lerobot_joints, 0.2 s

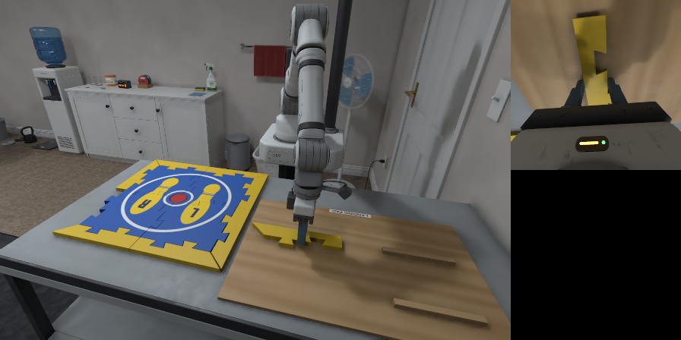R joints -12 43 97 0 39 101, 613 116 31, 0 0 -100, 100 2 0, 44. Torso joints 531. Base. Camera 1198 147 502, -86 -24 -45, -27 96 0
{"j1.pos": -11.9, "j2.pos": 43.3, "j3.pos": 97.4, "j4.pos": -0.3, "j5.pos": 39.5, "j6.pos": 101.2, "grip.pos": 40, "t1.pos": 531.5, "forward.pos": 0.0, "left.pos": 0.0, "turn_left.pos": 0.0}

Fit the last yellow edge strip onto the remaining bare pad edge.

{"j1.pos": -11.9, "j2.pos": 43.5, "j3.pos": 97.4, "j4.pos": -0.3, "j5.pos": 39.4, "j6.pos": 101.2, "grip.pos": 30, "t1.pos": 531.4, "forward.pos": -0.1, "left.pos": 0.0, "turn_left.pos": 0.0}
